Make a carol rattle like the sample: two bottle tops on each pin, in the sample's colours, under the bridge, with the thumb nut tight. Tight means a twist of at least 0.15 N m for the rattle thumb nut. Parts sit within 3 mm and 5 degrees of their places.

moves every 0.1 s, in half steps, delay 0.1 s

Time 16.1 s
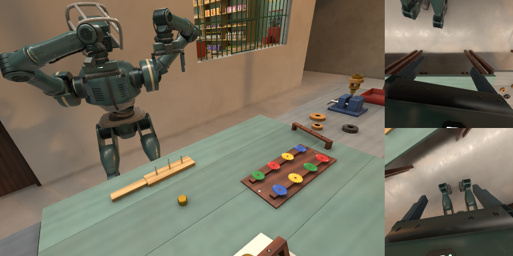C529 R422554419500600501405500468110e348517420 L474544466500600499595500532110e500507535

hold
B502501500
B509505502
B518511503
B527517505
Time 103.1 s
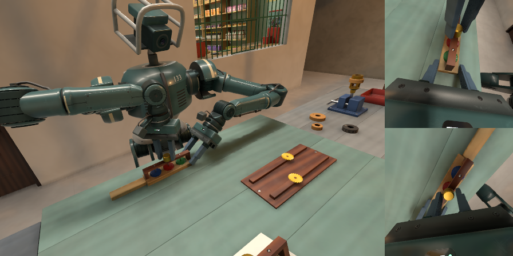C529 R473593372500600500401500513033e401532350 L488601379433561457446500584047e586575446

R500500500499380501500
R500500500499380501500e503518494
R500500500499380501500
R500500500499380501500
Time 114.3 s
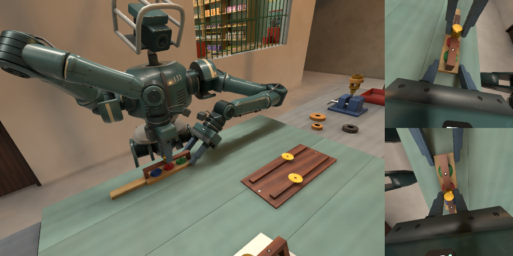C529 R473594371500600500559500419025e405506364 L488601379433561457447500585047e586575446

hold
hold
R500500500500490500500
R500500500500450500500
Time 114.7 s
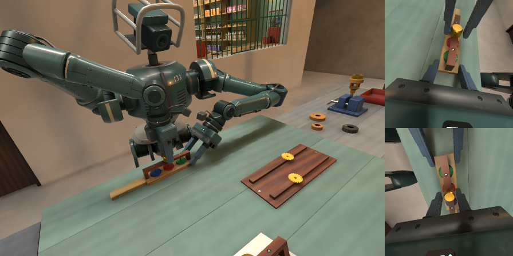C529 R473594372500600500558500419033e405506364 L488601379433561457446500584047e586575446

R499500499500406500500
R499500499500382500500
R500500500500378500500
R500500500499378501500e492530482
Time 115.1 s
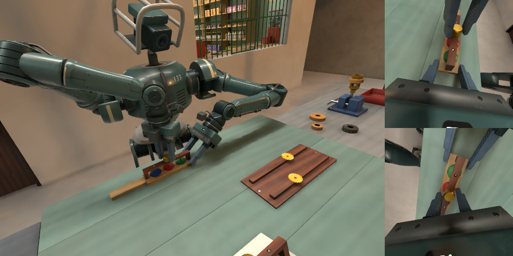C529 R473593372500600500593500463033e403512360 L488601379433561457446500584047e586575446

R500500500497378500500
R500500500500376500500
R499502499500376500500e495528485
R499502499500378500500
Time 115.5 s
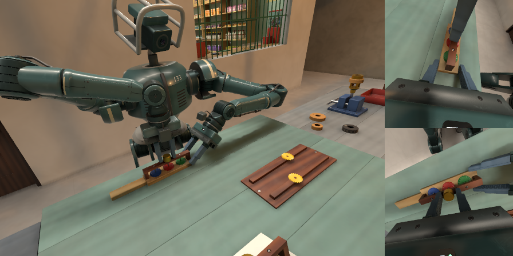C529 R473593372500600500587500550033e402519356 L488601379433561457446500584047e586575446

R500500500499378501500
R500500500499378501500
R500500500500378500500e500522492
R500500500500378500500
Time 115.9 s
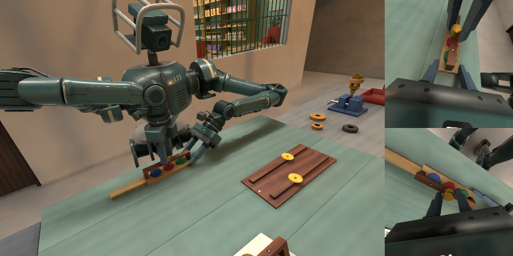C529 R473594372500600500516500599033e401525353 L488601379433561457446500584047e586575446

R500500500500378500500
R500500500500378500500e500522492
R500500500499378501500
R500500500499376501500
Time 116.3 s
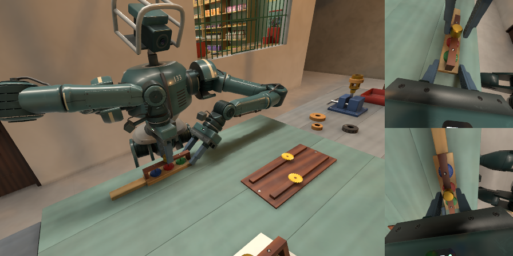C529 R473594372500600500433500574033e401529351 L488601379433561457446500584047e586575446

R500500500500376500500e500520494
R500500500500378500500
R500500500499378501500
R500500500499378501500e503518494
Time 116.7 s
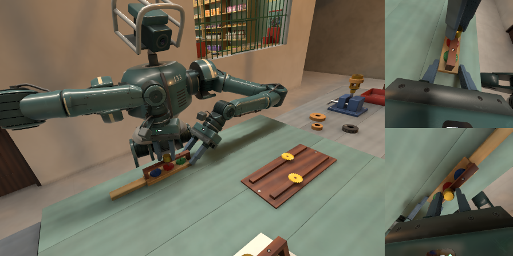C529 R473593372500600500400500494033e401534350 L488601379433561457446500584047e586575446

R500500500500378500500
R500500500500378500500
R500500500499386501500e503512497
R500500500499426501500
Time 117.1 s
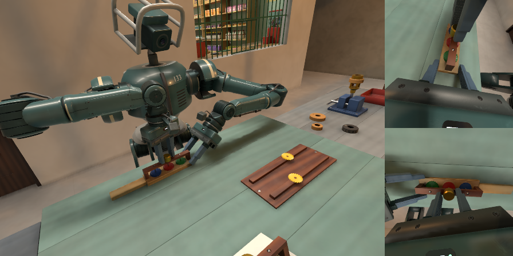C529 R473593372500600500442500419033e401538348 L488601379433561457446500584047e586575446

R500500500
R500500500500496500500
hold
R500500500500500500482
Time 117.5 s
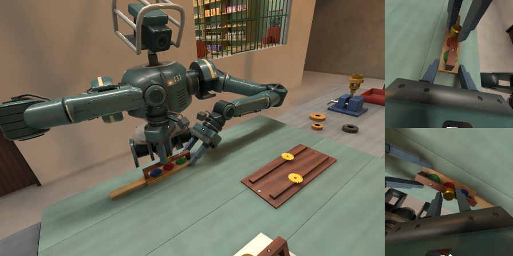C529 R473593372500600500471500404033e401539348 L488601379433561457446500584047e586575446

hold
hold
hold
R500500500500508500500
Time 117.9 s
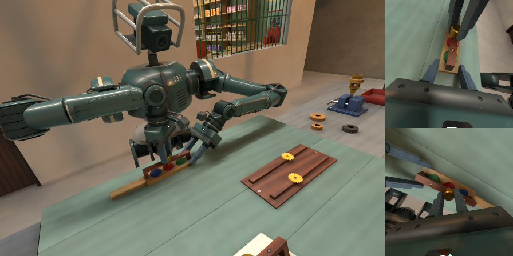C529 R473593372500600500471500404025e401539348 L488601379433561457446500584047e586575446

R500500500500550500500
R500500500501594499500
R500500500501618499500e496482504
R500500500501622499500
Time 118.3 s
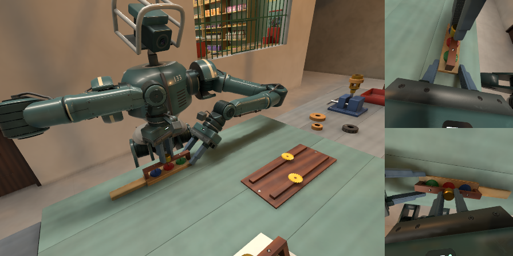C529 R473594372500600500432500427025e401538348 L488601379433561457446500584047e586575446

R500500500501622499500
R500500500501622499500e499480507
R500500500501624499500
R500500500501624499500
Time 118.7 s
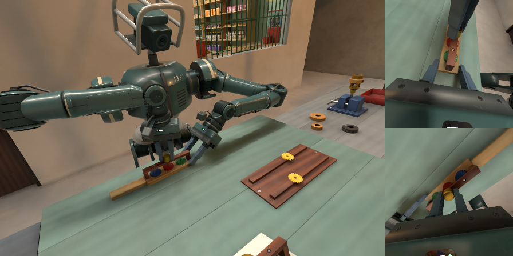C529 R473594372500600500400500507025e401534350 L488601379433561457446500584047e586575446

R500500500501622499500e499478507
R500500500500622500500
R500500500500622500500
R500500500500622500500e499476510
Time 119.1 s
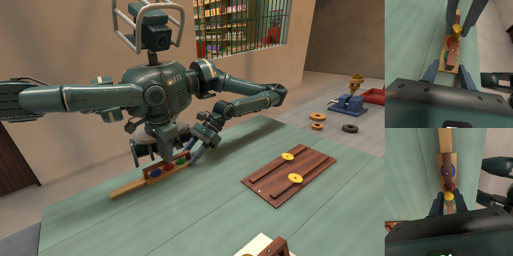C529 R473594372500600500443500582025e401529351 L488601379433561457446500584047e586575446

R500500500500624500500
R499500501500624497500
R499500501500622497500e499472513
R499500501500622500500
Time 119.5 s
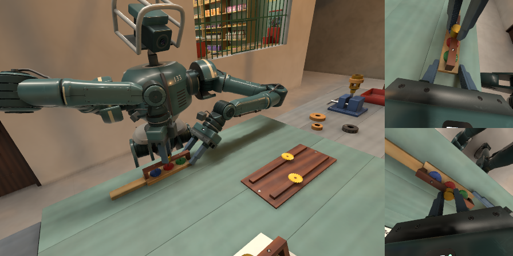C529 R473594372501600500529500596025e401524353 L488601379433561457447501585047e586575446

R501500501501622501500
R501500501503622500500e506472514
R501500501501622499500
R501500501501622499500
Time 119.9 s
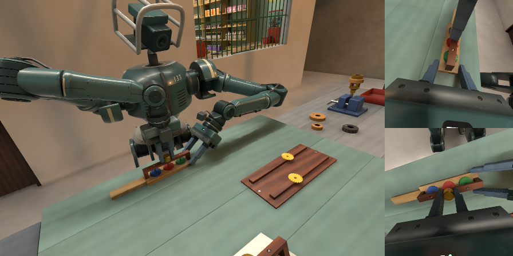C529 R473594371500600500592500538025e402518356 L488601379433561458447500585047e586575446

R501500501501622499500
R501500501501622499500e509466522
R501500501501624499500
R501500501501616499500
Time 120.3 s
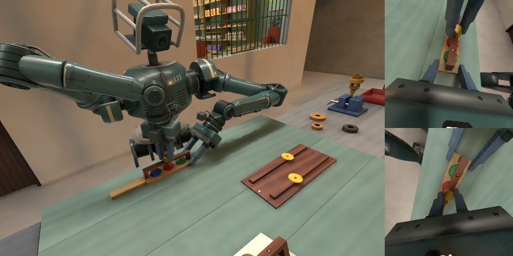C529 R473594371500600500588500452025e403512360 L488601379433561457447500585047e586575446

R501500501501572499500
R501500501501528499500
hold
hold
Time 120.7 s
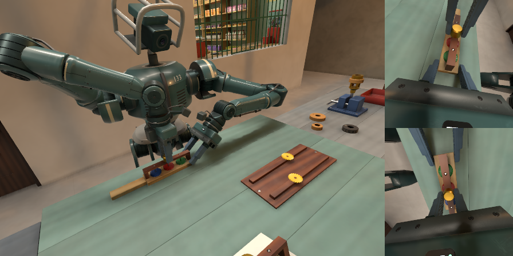C529 R473594371500600500558500419025e404507363 L488601379433561457447500585047e586575446

R501500501500498500510
R501500501500498500508
hold
hold
